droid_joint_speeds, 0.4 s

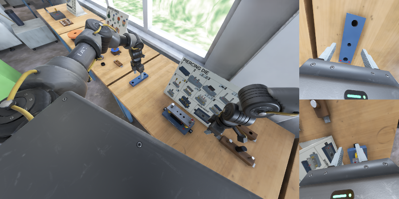R joints 99 24 -121 127 -63 -9 -63, 396 -181 127, 0 0 -100, -95 31 0, 38. L joints 88 33 -124 58 -58 16 -77, 617 416 62, 0 0 -100, -30 -95 0, 78. Torso joints 875. Base. Camera 111 33 676, 46 25 -85, 48 -88 0

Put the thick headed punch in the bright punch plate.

[0.03, 0.62, -0.12, -0.11, 0.01, 0.01, -0.73, 0.66, 0.00, 0.00, 0.00, 0.00, 0.00, 0.00, 0.00, 0.29, 0.000, 0.000, 0.000, 0.000]
